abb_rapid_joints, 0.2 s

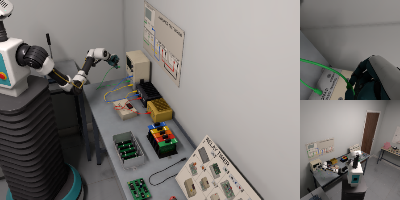R joints 26 15 90 1 -67 -45, 594 -397 160, 26 -61 -75, 88 47 -8, 1, tips 17 35 106, 18 58 108, 7 45 63, -10 43 56, -22 42 51. Torso joints 451. Base. Camera -1124 -1164 1207, 78 23 -58, 31 -95 3
MoveAbsJ [25.9,14.5,89.6,1.4,-67.4,-44.5], vmax, fine, tool0;
g_MoveTo 1.4;
Set_thumb [16.9,34.8,106.2];
Set_index [18.3,57.8,108.3];
Set_middle [6.8,44.6,63.3];
Set_ring [-10.2,43.0,56.1];
Set_little [-22.1,41.8,50.7];
Set_torso [451.5];
Set_base [0.0,0.0,0.0];

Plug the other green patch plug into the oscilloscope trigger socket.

MoveAbsJ [27.5,14.9,79.4,10.9,-53.4,-55.4], vmax, fine, tool0;
g_MoveTo 0.0;
Set_thumb [18.0,41.8,102.9];
Set_index [19.3,51.1,104.9];
Set_middle [6.8,44.6,63.2];
Set_ring [-10.4,43.0,56.7];
Set_little [-21.9,41.8,50.6];
Set_base [0.0,-0.1,0.0];
